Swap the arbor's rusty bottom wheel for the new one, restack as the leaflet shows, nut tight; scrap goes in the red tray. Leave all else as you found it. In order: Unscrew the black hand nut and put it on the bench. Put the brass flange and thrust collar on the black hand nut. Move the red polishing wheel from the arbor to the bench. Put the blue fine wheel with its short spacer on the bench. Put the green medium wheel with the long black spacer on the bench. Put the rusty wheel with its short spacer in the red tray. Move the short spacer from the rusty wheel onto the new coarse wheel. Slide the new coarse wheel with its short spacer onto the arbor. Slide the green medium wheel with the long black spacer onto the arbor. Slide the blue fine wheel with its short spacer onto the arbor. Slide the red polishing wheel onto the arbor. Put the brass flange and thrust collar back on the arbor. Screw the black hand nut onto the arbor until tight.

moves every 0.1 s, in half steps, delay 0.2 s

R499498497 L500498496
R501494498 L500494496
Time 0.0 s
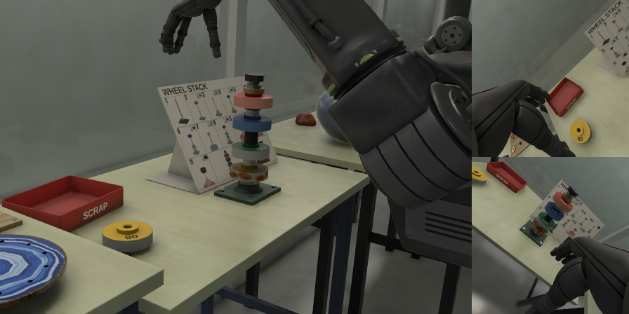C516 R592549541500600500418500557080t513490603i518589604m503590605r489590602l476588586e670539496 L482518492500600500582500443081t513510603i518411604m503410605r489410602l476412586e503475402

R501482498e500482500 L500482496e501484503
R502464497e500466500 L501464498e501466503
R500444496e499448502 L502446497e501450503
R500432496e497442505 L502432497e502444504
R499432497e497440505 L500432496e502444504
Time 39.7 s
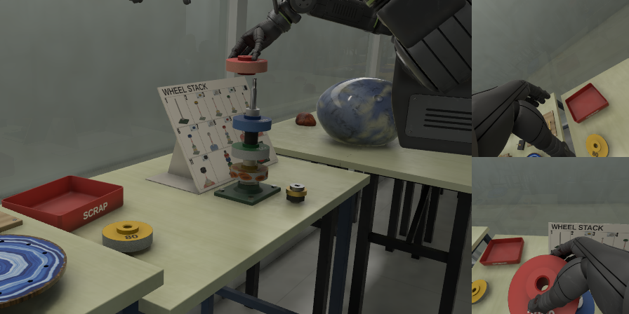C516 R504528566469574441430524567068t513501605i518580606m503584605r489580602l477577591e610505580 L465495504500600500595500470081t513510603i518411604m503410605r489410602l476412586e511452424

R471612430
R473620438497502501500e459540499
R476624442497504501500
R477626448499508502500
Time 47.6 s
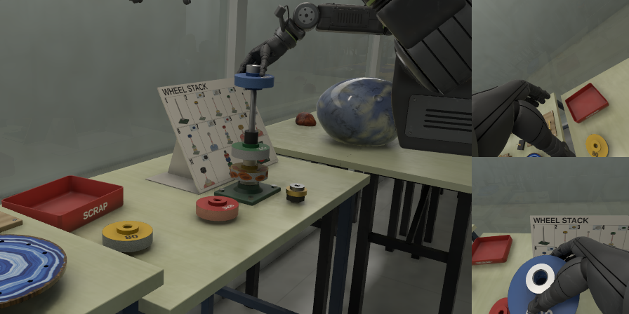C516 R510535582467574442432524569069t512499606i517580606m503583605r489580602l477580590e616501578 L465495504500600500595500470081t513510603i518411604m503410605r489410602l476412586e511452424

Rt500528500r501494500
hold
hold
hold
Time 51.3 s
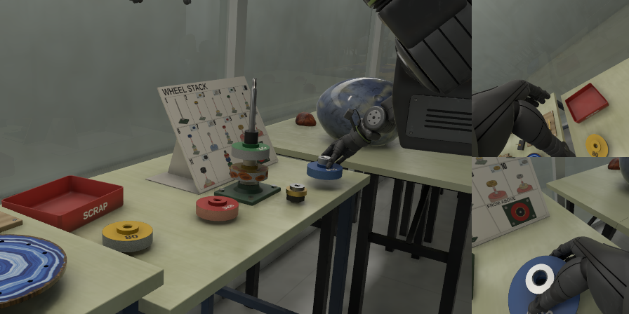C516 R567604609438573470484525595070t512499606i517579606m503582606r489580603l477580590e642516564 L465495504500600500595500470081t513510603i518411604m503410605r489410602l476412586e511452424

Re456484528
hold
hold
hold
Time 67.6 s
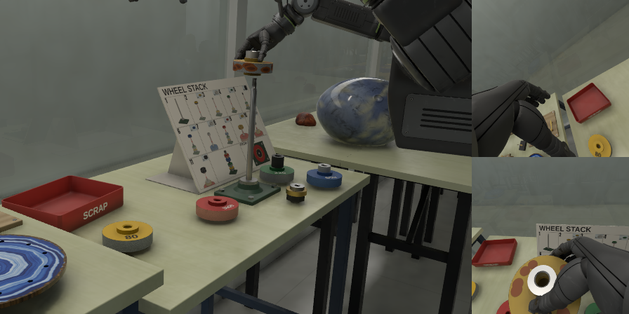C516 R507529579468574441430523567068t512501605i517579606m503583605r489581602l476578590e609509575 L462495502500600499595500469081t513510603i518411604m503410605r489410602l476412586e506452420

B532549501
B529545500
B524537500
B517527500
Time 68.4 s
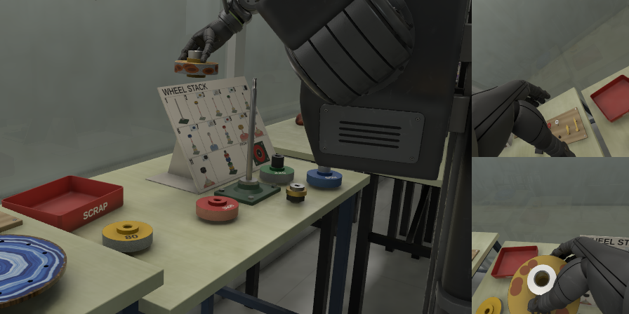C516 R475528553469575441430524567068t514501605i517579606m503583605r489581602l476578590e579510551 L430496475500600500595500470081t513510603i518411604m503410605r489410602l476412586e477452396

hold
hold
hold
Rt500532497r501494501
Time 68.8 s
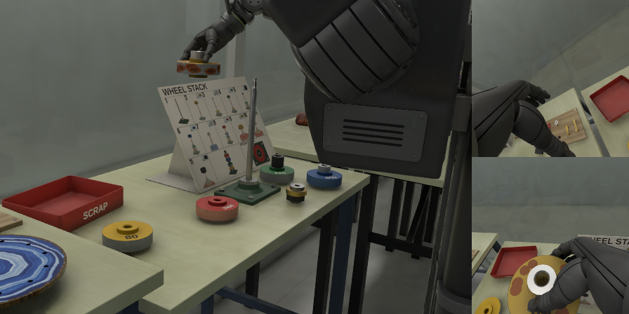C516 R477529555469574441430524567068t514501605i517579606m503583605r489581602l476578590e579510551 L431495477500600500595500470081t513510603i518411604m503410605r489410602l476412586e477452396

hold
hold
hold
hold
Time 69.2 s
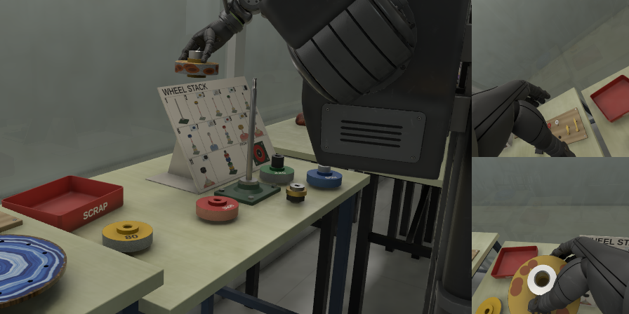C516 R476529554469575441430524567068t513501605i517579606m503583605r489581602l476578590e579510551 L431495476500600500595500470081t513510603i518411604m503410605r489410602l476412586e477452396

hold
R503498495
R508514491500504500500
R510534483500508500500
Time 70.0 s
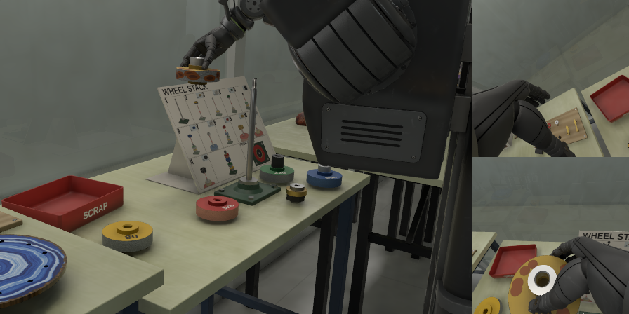C516 R477534552467575442432524570068t513501605i517579606m503583605r489581602l476578590e581515550 L431495476500600500595500470081t513510603i518411604m503410605r489410602l476412586e477452396

R478600471500516500500e490484506
R467580477500514500500e474446517
R465562484500510500500e464454518
R464554491500510500500e460522505
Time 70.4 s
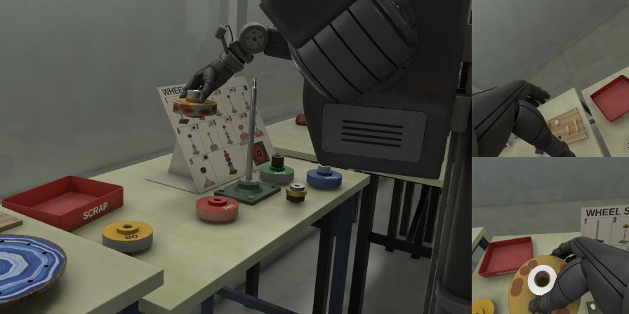C516 R476552547461575446440524576068t513501605i517579606m503583605r489581602l476578590e583522548 L431495476500600500595500470081t513510603i518411604m503410605r489410602l476412586e477452396

R445556491500512500500r501494501e441602487
R418562485500514500500e413644470
R393564477500514500500e387644460
R378560471503514499500
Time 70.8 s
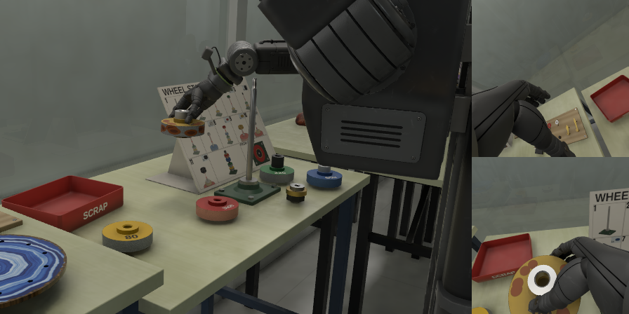C516 R469563545458575448445524580068t513501605i517579606m503583605r489581602l476578590e577523550 L431495476500600500595500470081t513510603i518411604m503410605r489410602l476412586e477452396

R373552468503512499500
R372546465503512499500
R375542465502510501500
R376540463502510501500
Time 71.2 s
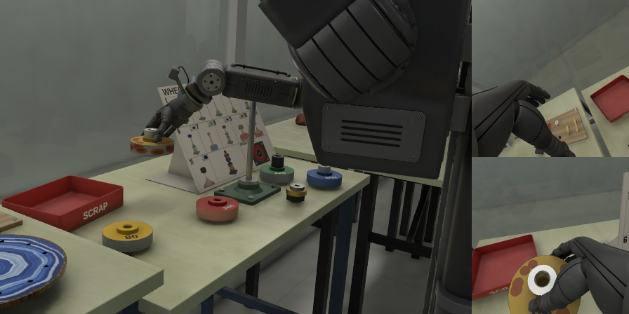C516 R450574542455575452451524584068t513501605i517579606m503583605r489581602l476578590e558544543 L431496476500600500595500470081t513510603i518411604m503410605r489410602l476412586e477452396

R375540460
R377540457502506501500
R381540454501506498500
R393538454
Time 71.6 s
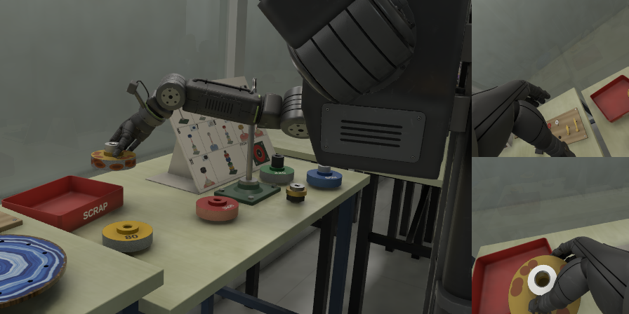C516 R429582537452575454455524586068t513501605i517580606m503583605r489581602l476578590e537552533 L431495476500600500595500470081t513510603i518411604m503410605r489410602l476412586e477452396

R415532460
R440524468
R465514480
R485504489
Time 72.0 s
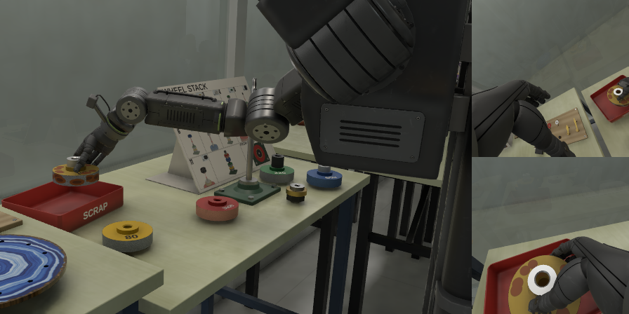C516 R411589530452575455457525587068t513501605i517580606m503583605r489581602l476578590e518552521 L430496476500600500595500470081t513510603i518411604m503410605r489410602l476412586e477452396

hold
hold
hold
hold
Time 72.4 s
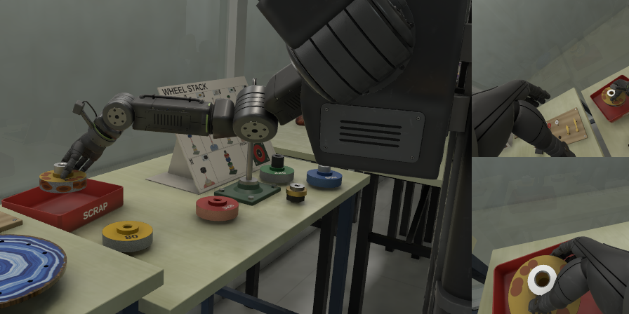C516 R406592528452576456457524587068t513501605i517579606m503583605r489581602l476578590e514551517 L431495476500600500595500470081t513510603i518411604m503410605r489410602l476412586e478452396

hold
R503494499
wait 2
R502514497
R502536497501500498500
R502560497
R504570498
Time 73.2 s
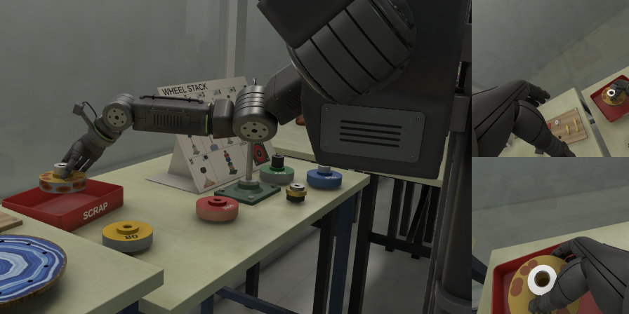C516 R406593528452575456457524587068t513501605i517580606m503583605r489581602l476578590e513551517 L431495476500600500595500470081t513510603i518411604m503410605r489410602l476412586e477452396

R504564498
R505548499
R504526498
Rt503531497i500482500
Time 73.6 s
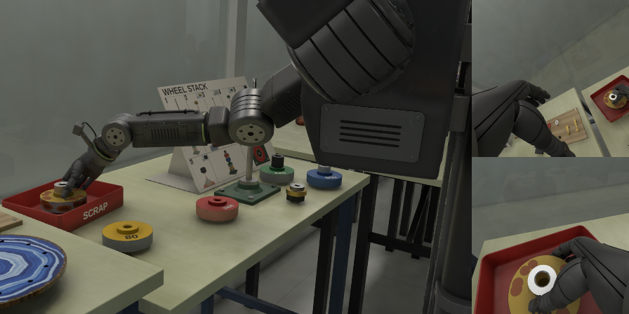C516 R406604528452576456457524587068t513501605i517580606m503583605r489581602l476578590e511551513 L431495476500600500595500470081t513510603i518411604m503410605r489410602l476412586e477452396

hold
hold
hold
Rt500516500i500491501m500494500r501497500
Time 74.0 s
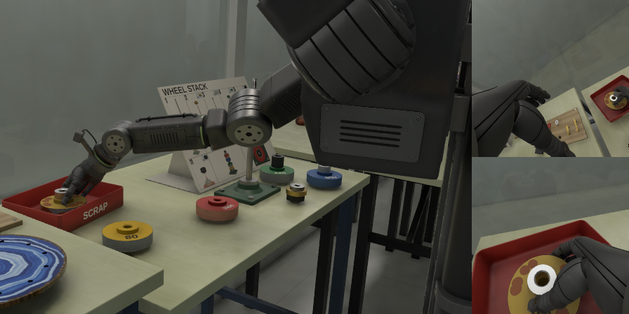C516 R406607528452576456458524587068t514501605i517580605m503583605r489581603l476578590e510552511 L431495476500600500595500470081t513510603i518411604m503410605r489410602l476412586e477452396

Rt499500500i500499500m500499500r500501500
Rt500499500i500501500m500501500l500501500
R504492498503500499500t501499500i500502500m500502500r500502500
R507482500503496499500t501499500i500502500m500502500r500502500
R511470502505492499500t501498500i500503500m500503500r500503500l500503499
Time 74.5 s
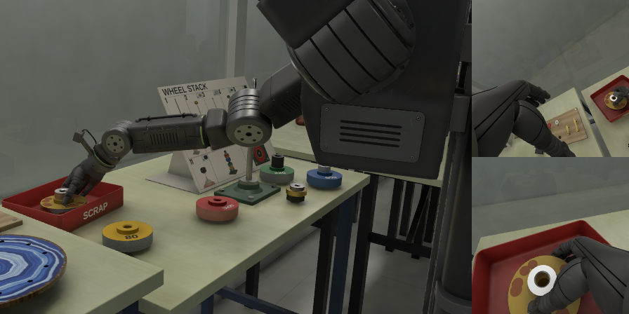C516 R406607528452576456457524587071t513498605i517581605m503584605r489582602l476579590e510551511 L431495476500600500595500470081t513510603i518411604m503410605r489410602l476412586e477452396

R511468504511480497500t500493499i500504500m500505500r500505500l500508496
R511470504519470495500t499493499i500505499r501506500l500510495e506484526
R510476503522462494500i500504499l500506497
R508478502525460493500
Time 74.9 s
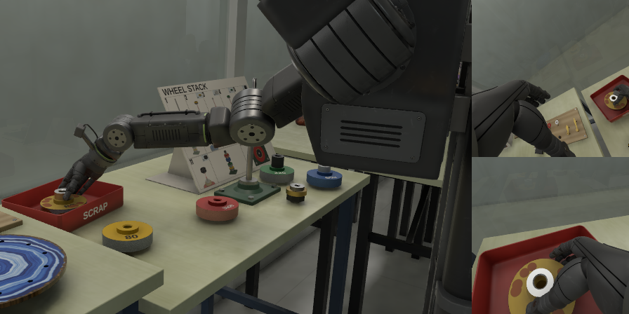C516 R407603528455578456454522586078t514495604i517585605m503587605r489586603l476583589e512552513 L431495476500600500595500470081t513510603i518411604m503410605r489410602l476412586e477452396

R507478504525460493500t500499500
R508478502525460493500
R506478501527460493500
R505476499527460493500
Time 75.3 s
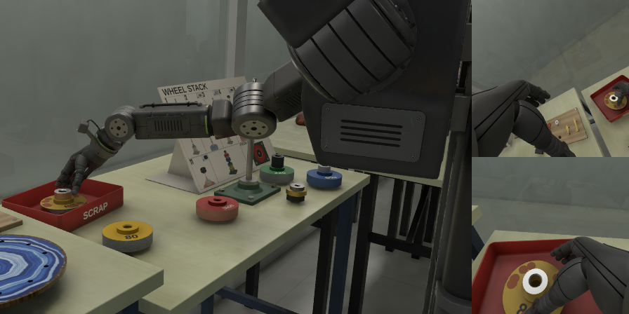C516 R408600529467585459437513577080t513490603i517589604m503590605r490590602l476588586e512549517 L431495476500600500595500470081t513510603i518411604m503410605r489410602l476412586e477452396

R505476496527460493500
R502476492527460493500
R500478488527460493500
R497480485527460493500
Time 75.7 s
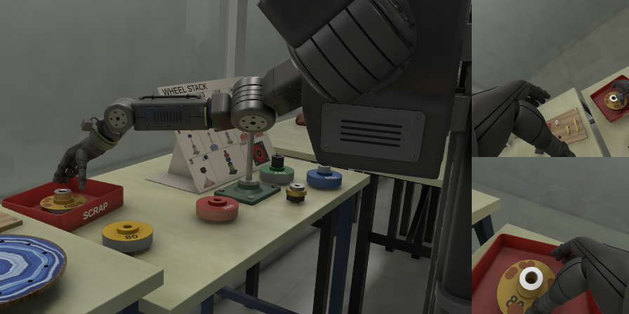C516 R410597530479592466421505562080t513490603i518589604m503590605r490590602l476588586e512546519 L431495476500600500595500470081t513510603i518411604m503410605r489410602l476412586e477452396

R495484481527460493500
R494486478527462493500
R494490478529462494500
R492492477529462494500
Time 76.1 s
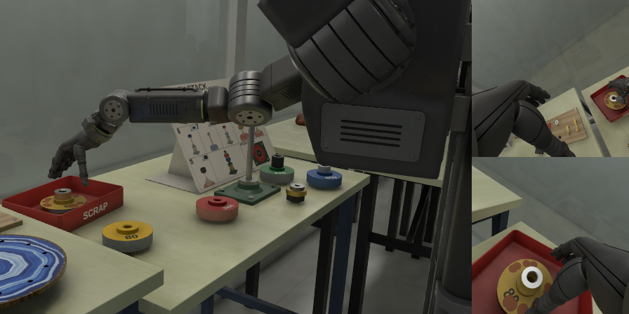C516 R409594528490597478409500542080t513490603i518589604m503590605r490590602l476588586e510543520 L431495476500600500595500470081t513510603i518411604m503410605r489410602l476412586e477452396

R494498478527464493500
R493500480526468492500
R497500485517478494500
hold
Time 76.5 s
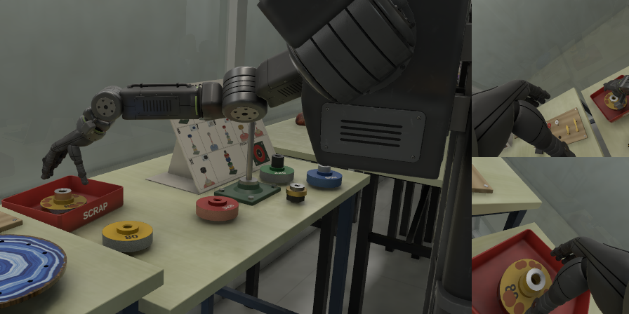C516 R408594526497600492402499522080t513490603i518589604m503590605r490590602l476588586e507541518 L431495476500600500595500470081t513510603i518411604m503410605r489410602l476412586e477452396

hold
hold
hold
R502510497t500507501i500495501m500494500r500494500l500496502
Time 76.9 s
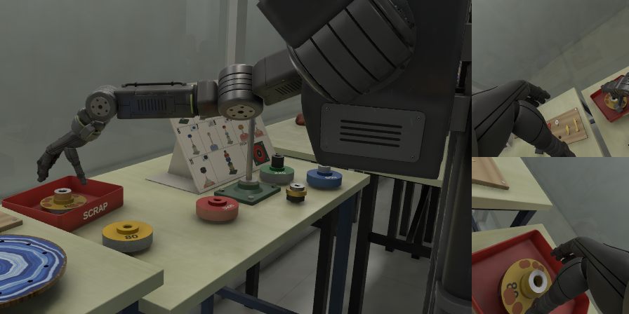C516 R407594524500600500401500512080t513490603i518589604m503590605r490590602l476588586e505540516 L431495476500600500595500470081t513510603i518411604m503410605r489410602l476412586e477452396

R500522496t500513501i500489501m500489500r500489500l501492504
R502532497i500487501m500488500r500489500l501490505
R502532497502500501500i500494500m500494500r500490500l500495502
R504524498t500505500i500496500m500495500r500496500l500497501
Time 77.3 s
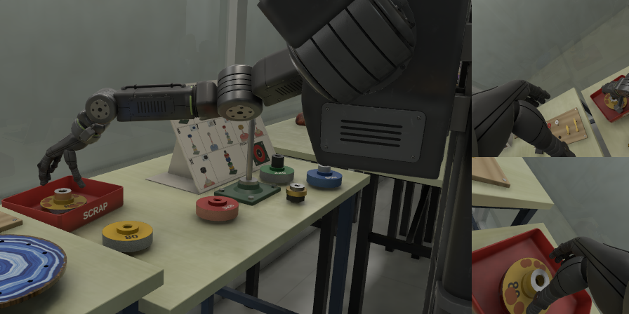C516 R407596524500600500401500512071t513497604i517580606m503582605r490582603l477581590e504540515 L431495476500600500595500470081t513510603i518411604m503410605r489410602l476412586e477452396

R502518497t500513499i500486500m500488501r500484500l500492502
Rt499508498i500491500m500489500r500492500l500492501
Rt500499500i500500499m500499500r500500499l500499500
Rt500493500i500507500m500505500r500508499
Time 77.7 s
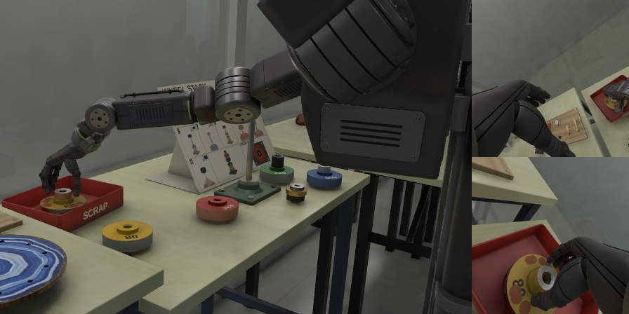C516 R407601524500600500401500512047t513510605i517568606m503571606r490568603l477572592e503541513 L431495476500600500595500470081t513510603i518411604m503410605r489410602l476412586e477452396

Rt500494500m500506500l500504500
Ri500503500r500503500
hold
Rl500501500
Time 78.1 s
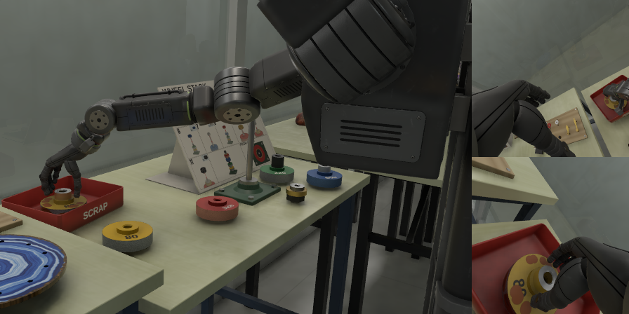C516 R407601524500600500401500512055t513505605i517573606m503573606r490574602l477574592e503541512 L431495476500600500595500470081t513510603i518411604m503410605r489410602l476412586e477452396

hold
R505498499
hold
hold
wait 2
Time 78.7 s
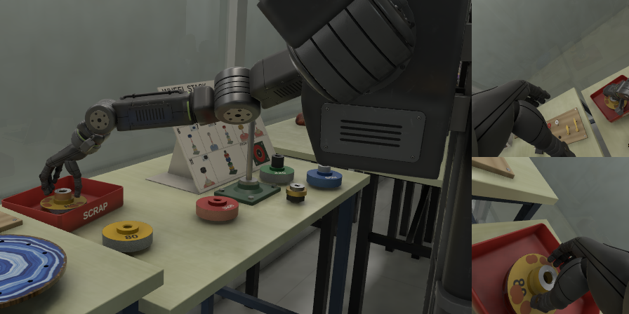C516 R407601524500600500401500512056t513505605i517574605m503574606r490574602l477575592e503541513 L431495476500600500595500470081t513510603i518411604m503410605r489410602l476412586e477452396

Rt500505500i500495500m500494500r500494500l500495500
Rt500510500i500489500m500489500r500489500l500489500
Rt500511500i500488500m500488500r500488500
Rt500510500i500489500r500490500l500494498
Rt500503500i500495500m500494500r500495500l500500499
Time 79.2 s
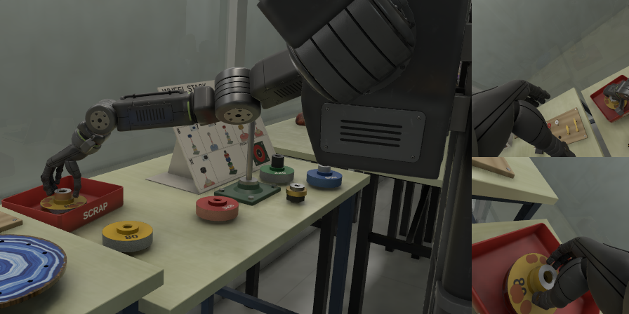C516 R407601524500600500401500512042t513512605i517566605m503566606r490566602l477566593e503541513 L431495476500600500595500470081t513510603i518411604m503410605r489410602l476412586e477452396

Rt500499500i500499500m500499500r500496500l500496500
Rt501511498i500494499m500497499r500495500l500494500
Rt502523494i500488497m500494498r500496500l500494500
Rt503530489i500484495m500492497
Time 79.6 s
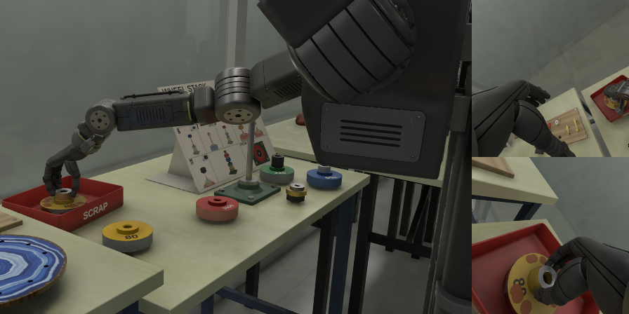C516 R407601524500600500401500512033t513515605i517561606m503560606r490558602l477562592e503541513 L431495476500600500595500470081t513510603i518411604m503410605r489410602l476412586e477452396

Rt502526491
R505490496t502524492i499482495m501490497r500497500l500497500
R506476494t502521494i498483496
R517468487500498500500t502519495i498485497
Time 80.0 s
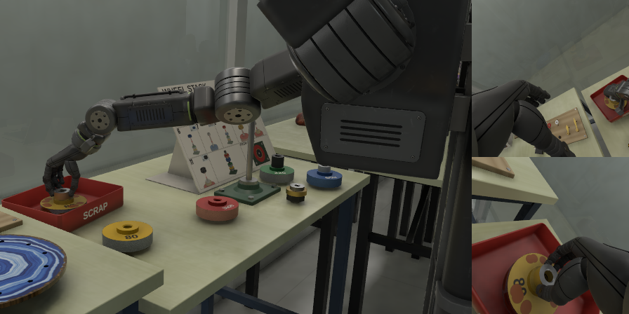C516 R407601524500600500401500512028t513520604i519561605m502560605r490555602l477557592e503541513 L431495476500600500595500470081t513510603i518411604m503410605r489410602l476412586e477452396

R534472473t501515496i499488497m501493498
R559480458500494500500t500511498i499490498m501495499e560524556
R583486440500492500500t500508498i499492498m501496499
R604488428498488499500t500507499i499494499
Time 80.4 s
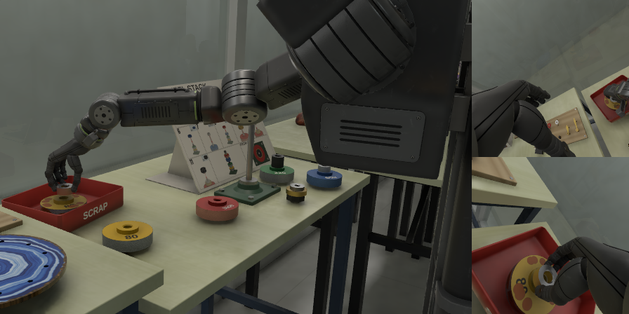C516 R410597522499600501401499512028t513518604i518560606m503559605r490552602l477555592e507542517 L431495476500600500595500470081t513510603i518411604m503410605r489410602l476412586e477452396

R613488420498484499500t500507499m500497499
R615492417498480499500t500510498i499493498
R615498414499478497500t501512498m500497499
R612506415499476497500
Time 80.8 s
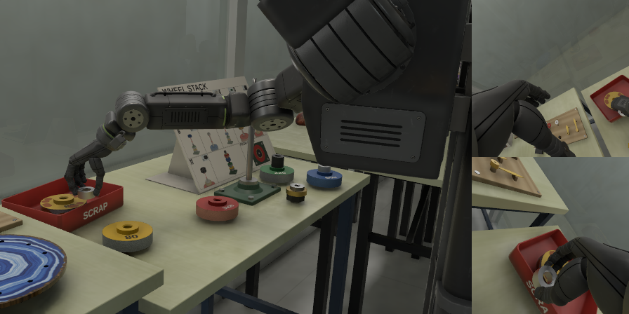C516 R426595511499600501400499505030t513516605i518559606m503559605r490552602l477554592e521547527 L431495476500600500595500470081t513510603i518411604m503410605r489410602l476412586e477452396

R606512416499476497500t501514497i500492498m500496499e561510526
R593516427498476499500t501515497i500491498m500495499
R574516441498480499500t501516497
R549512459498486499500i499490498
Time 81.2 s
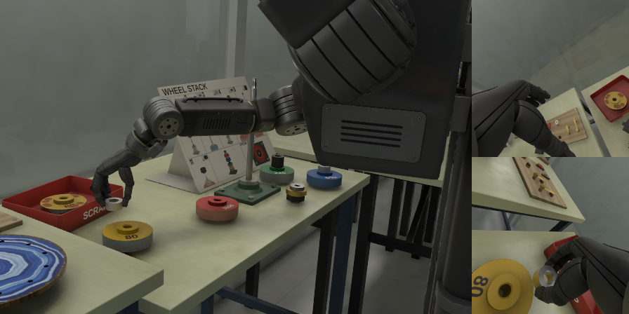C516 R443596497499600501400499492029t513517605i518560605m503559605r490552602l477554592e534551532 L431495476500600500595500470081t513510603i518411604m503410605r489410602l476412586e477452396

R527508477t501514497
R511504488499496497500t501512497i499491498
Rt501510498i499492499m501496499
Rt501509498i499493499
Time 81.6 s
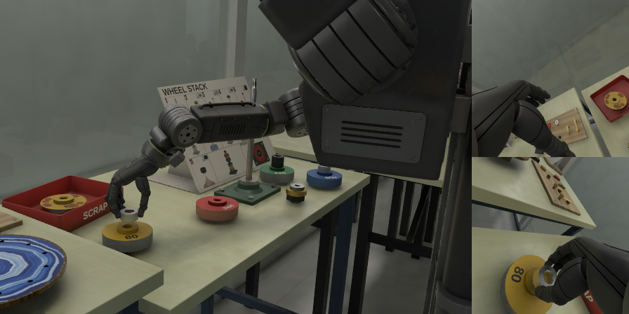C516 R451598491499600501401499485029t513518605i518560606m503559606r490552602l477554592e539551534 L431495476500600500595500470081t513510603i518411604m503410605r489410602l476412586e477452396

R501498498
hold
Rt500508499m501497499
hold
R498498499
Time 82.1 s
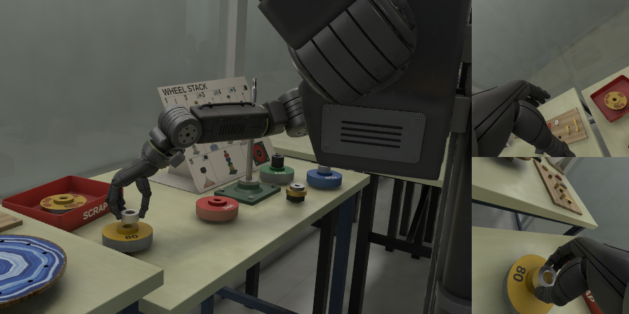C516 R451599491500600500401500484030t513517605i517560606m503559606r490552602l477554592e539551534 L431495476500600500595500470081t513510603i518411604m503410605r489410602l476412586e477452396

Ri500494498
hold
hold
Rt501513498i499494499m500497499
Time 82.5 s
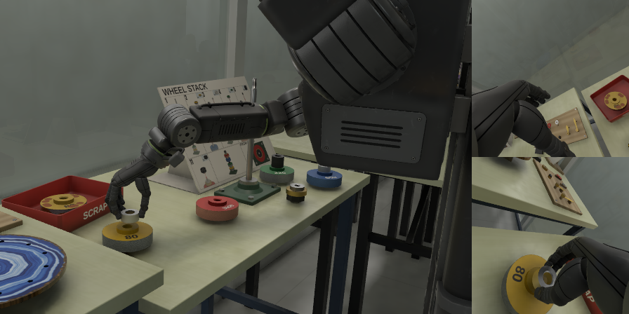C516 R451599491500600500401500484030t513516605i518559605m504559606r490552602l477554592e539551534 L431495476500600500595500470081t513510603i518411604m503410605r489410602l476412586e477452396

Rt501515497i499492499m500496499
R501500498t501515497
R498506496502500501500t501513497i500491498
R494514494506500501500t500511498i500492498
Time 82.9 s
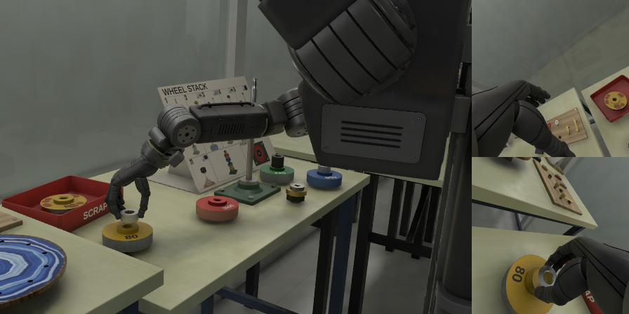C516 R451599491500600500401500484029t513517605i517560606m503559606r490552602l477554592e539551534 L431495476500600500595500470081t513510603i518411604m503410605r489410602l476412586e477452396

R494518494t500509498i500493498m500496499
R496518495t500508499
R499514497i499494499m500497499
Rt501511498i499494499
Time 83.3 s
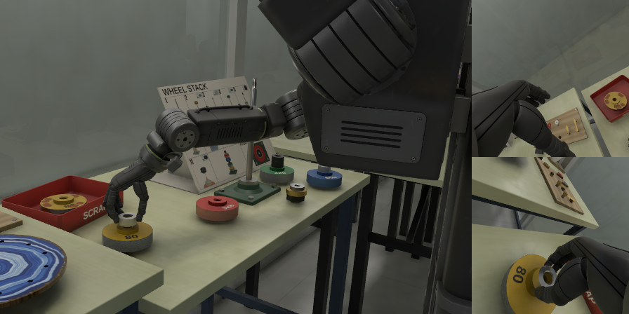C516 R450601491500600503401500484030t513517605i518559605m503559606r490552602l477554592e538552533 L431495476500600500595500470081t513510603i518411604m503410605r489410602l476412586e477452396

hold
Rt501510498
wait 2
R501498498t500505499i500497499m500498499
Rt500501500i500501500m500500501
Rt500499500m500501500r500501500l500501500
R501494498t500499500i500502500m500502500r500502500l500502500
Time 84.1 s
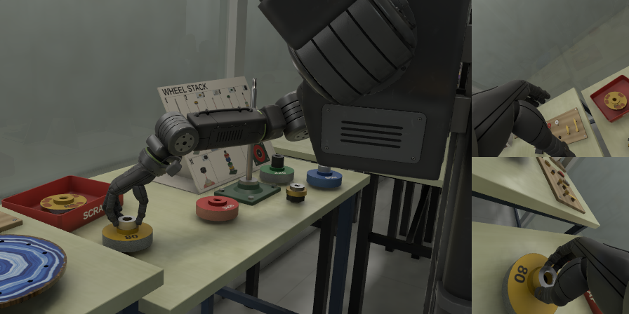C516 R450602491499600503401500484032t513516605i518560606m503560606r490552602l477555592e538553532 L431495476500600500595500470081t513510603i518411604m503410605r489410602l476412586e477452396

R501482498498500499500t500498500i500502500m500503500r500503500l500503500
R503470499495500497500t500497500i500503500m500503500r500504500l500504500
R503466499484500491500t500493500i500508500m500508500r500509500l500513500
R503466502474500485500t500489500i500512500m500512500r500514501l499518500
R500470504467500481500t500486500i500515500m500515500r500519501l500517498
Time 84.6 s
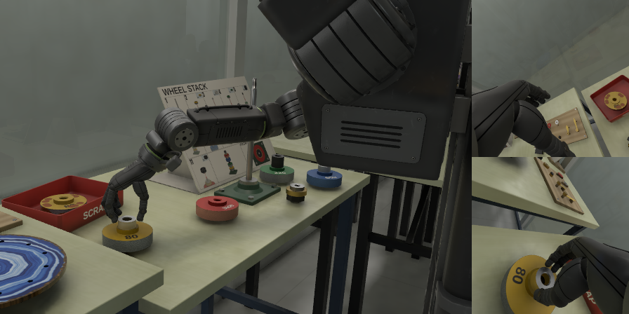C516 R450600491500600501401501484037t512513605i518563606m503563606r490556602l477559592e538552533 L431495476500600500595500470081t513510603i518411604m503410605r489410602l476412586e477452396

R497472505463502481500t500485499i500516499m500517499r500518501l501514496
R491476508461504480500r500516499
R487480511461504480500t500494500i500506500r500510499l500506497
R483490513461506480500l499504498
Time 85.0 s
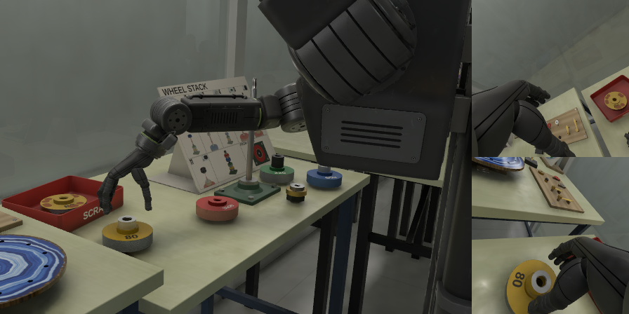C516 R450595491511598483402508484072t512497604i518582605m503582606r490578604l477579590e537549535 L431495476500600500595500470081t513510603i518411604m503410605r489410602l476412586e477452396

R480500514461506480500
R481510512461508480500
R488520509461508480500
R493524505462510482500
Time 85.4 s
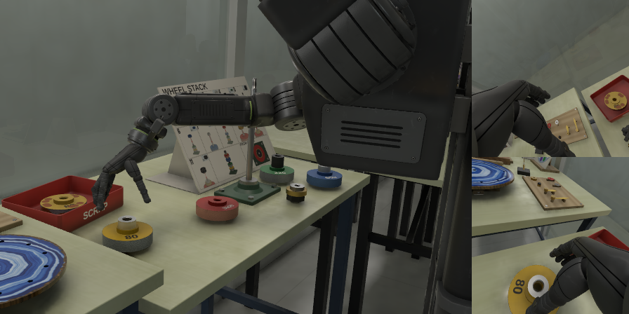C516 R448594493521590461403516484080t512493604i518586605m503586605r490586603l477583588e534548534 L431495476500600500595500470081t513510603i518411604m503410605r489410602l476412586e477452396

R497524501466508483500
R498516499476506489500
hold
hold
